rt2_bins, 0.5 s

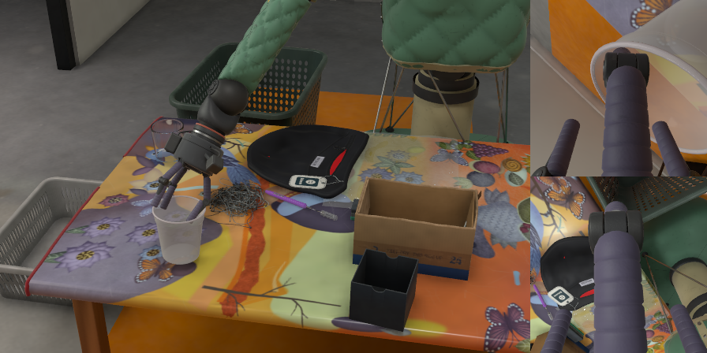R 488 84 363, 0 0 -100, 0 -100 0, 102. L 516 788 133, 35 60 -72, -35 -62 -70, 79. Camera 89 1909 911, 18 -84 -51, -98 -20 -2

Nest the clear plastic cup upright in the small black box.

0 128 128 128 128 128 128 0 98 132 203 126 128 157 57
